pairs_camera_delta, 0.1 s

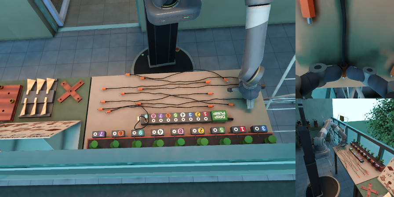R 557 0 1058, 40 39 83, 10 -92 39, 6, tips 0 -17 159, 30 126 156, 0 12 161, -30 121 160. Base. Camera 1009, -7 -41 -91

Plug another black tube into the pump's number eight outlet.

position x=-6 y=-6 z=-14 rotation rx=-0.7 ry=-0.9 rz=-0.9 grip=-6 thumb thumb_x=+0 thumb_y=+5 thumb_z=-3 index index_x=+0 index_y=-6 index_z=+6 middle middle_x=+0 middle_y=-7 middle_z=-3 ring ring_x=+0 ring_y=+0 ring_z=+0 | base forward=+0 left=+0 turn_left=+0.0
